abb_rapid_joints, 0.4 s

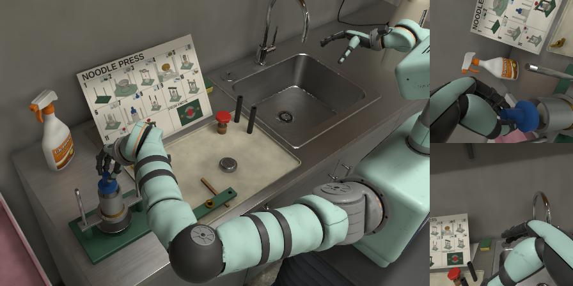R joints -15 92 36 136 -115 51 -98, 397 -273 344, 34 73 -60, 92 -40 3, 81, tips 13 -10 103, 18 89 104, 3 90 105. L joints 65 94 -63 103 83 -66 39, 510 466 225, 6 40 -91, -99 16 0, 15, tips 13 -24 105, 18 -52 106, 4 -52 105. Torso joints 340. Base. Camera -88 760 996, 47 -53 -71, -69 -72 8
T_ROB_R: MoveAbsJ [-15.1,91.9,35.8,135.6,-115.4,51.2,-98.2], vmax, fine, tool0;
T_ROB_R: g_MoveTo 80.6;
T_ROB_R: Set_thumb [12.6,-10.3,103.3];
T_ROB_R: Set_index [17.8,89.0,104.3];
T_ROB_R: Set_middle [3.4,89.6,105.3];
T_ROB_L: MoveAbsJ [65.0,93.9,-62.9,103.4,82.7,-66.0,38.6], vmax, fine, tool0;
T_ROB_L: g_MoveTo 15.5;
T_ROB_L: Set_thumb [13.1,-24.3,104.7];
T_ROB_L: Set_index [17.7,-52.3,105.9];
T_ROB_L: Set_middle [3.7,-52.3,104.6];
Set_torso [340.4];
Set_base [0.0,0.0,0.0];

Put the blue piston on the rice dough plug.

T_ROB_L: MoveAbsJ [64.6,93.8,-62.9,103.7,82.1,-65.7,39.0], vmax, fine, tool0;
T_ROB_L: g_MoveTo 0.3;
T_ROB_L: Set_thumb [13.1,-29.4,103.9];
T_ROB_L: Set_index [17.6,-46.4,103.8];
T_ROB_L: Set_middle [3.7,-51.2,104.6];
Set_base [0.2,0.0,0.0];
